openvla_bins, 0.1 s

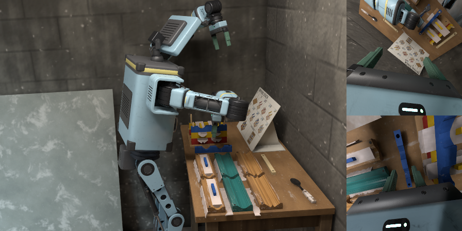R 227 102 2064, -9 94 31, 2 -31 95, 40. L 265 -375 1977, 26 96 12, -40 -1 92, 110. Base. Camera 877, -5 -95 -32

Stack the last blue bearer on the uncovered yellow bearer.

129 136 131 128 128 128 92 128 128 128 128 128 128 255 128 128 128
